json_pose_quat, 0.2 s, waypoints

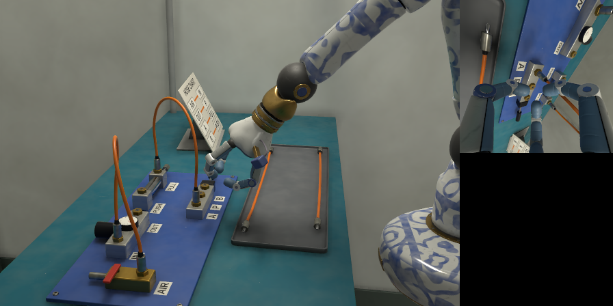R 561 32 94, 60 -3 -80, 79 -17 60, 24, tips 0 -20 133, 18 10 133, -18 10 133. Base. Camera 385 995 497, 15 -93 -34, -99 -15 0
{"arm": {"position": [0.561, 0.032, 0.094], "rotation": [0.216, 0.728, 0.608, 0.231], "gripper": 0.024, "thumb": [0.000, -0.020, 0.133], "index": [0.018, 0.010, 0.133], "middle": [-0.018, 0.010, 0.133]}, "base": [0.000, 0.000, 0.000]}

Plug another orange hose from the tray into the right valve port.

{"arm": {"position": [0.555, 0.033, 0.093], "rotation": [0.172, 0.780, 0.564, 0.208], "thumb": [0.000, -0.021, 0.133], "index": [0.017, 0.010, 0.133]}}
